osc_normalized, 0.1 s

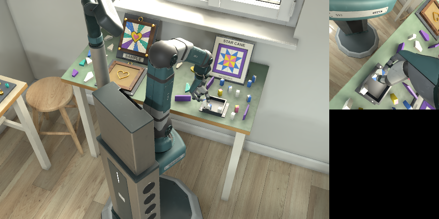R 375 36 842, 28 -53 -80, -39 70 -60, 0, tips 17 35 124, 18 59 109, 6 40 64. Base. Camera -520 -737 2108, 42 51 -75, 76 -64 0

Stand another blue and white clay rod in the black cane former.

[0.009, -0.018, -0.013, 0.000, 0.000, 0.000, 0.99, 0.000, 0.000, 0.000, 0.000, 0.000, 0.000, 0.000, 0.000, 0.000, 0.000, 0.000, 0.000]
